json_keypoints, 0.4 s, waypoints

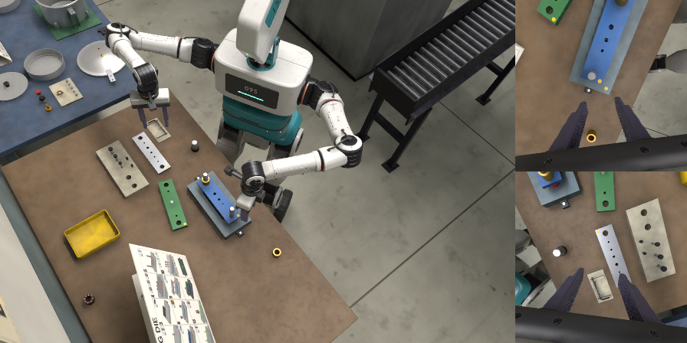R 330 -300 182, 0 0 -100, 52 -85 0, 67. L 497 151 138, 0 0 -100, -100 1 0, 53. Base. Camera 1100 339 1453, -50 -14 -86, -39 92 7
{"right": {"points": [329.6, -300.2, 301.8, 307.3, -262.9, 181.8, 352.6, -337.1, 181.8]}, "left": {"points": [496.6, 151.5, 258.0, 460.0, 151.5, 138.0, 533.1, 150.5, 138.0]}, "base": [0.0, 0.0, 0.000]}

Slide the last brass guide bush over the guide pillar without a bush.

{"right": {"points": [329.7, -299.9, 302.0, 307.4, -262.8, 181.9, 352.7, -337.0, 182.1]}, "left": {"points": [547.9, 288.5, 185.7, 511.5, 289.1, 65.6, 584.6, 288.2, 65.7]}}
